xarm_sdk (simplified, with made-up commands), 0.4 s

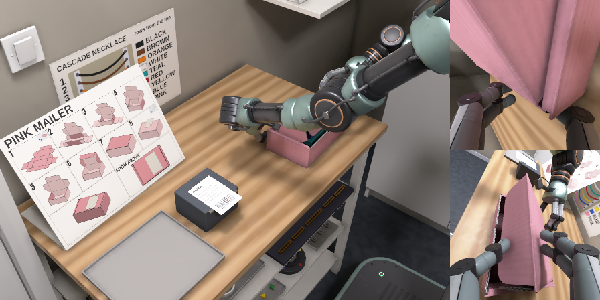R 416 -51 139, 35 72 -59, 86 0 51, 43, tips 0 -31 145, 12 30 147, -12 30 147. L 540 53 48, -3 -76 -65, -4 65 -76, 27, tips 0 23 146, 12 -21 147, -12 -21 146. Base. Camera -62 1018 927, 48 -59 -65, -78 -62 -1
right.set_servo_cartesian([416.3, -50.8, 138.9, 139.2, -38.2, 118.4])
right.set_gripper_position(292)
right.move_thumb(0.0, -30.5, 145.3)
right.move_index(11.5, 29.7, 146.7)
right.move_middle(-11.5, 30.1, 146.5)
left.set_servo_cartesian([540.4, 52.9, 48.4, -130.3, -3.0, -180.0])
left.set_gripper_position(180)
left.move_thumb(0.0, 22.7, 145.7)
left.move_index(11.5, -21.2, 146.6)
left.move_middle(-11.5, -21.1, 146.4)
base.move(0.0, 0.0, 0.0)

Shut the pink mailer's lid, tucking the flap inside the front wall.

right.set_servo_cartesian([418.2, -50.7, 132.7, 138.2, -37.6, 119.2])
right.set_gripper_position(293)
right.move_thumb(0.0, -31.2, 146.2)
right.move_index(11.5, 30.4, 146.6)
right.move_middle(-11.5, 29.8, 146.5)
left.set_servo_cartesian([540.1, 52.9, 48.2, -130.3, -3.0, -180.0])
left.set_gripper_position(183)
left.move_thumb(0.0, 22.9, 145.5)
left.move_middle(-11.5, -21.2, 146.8)
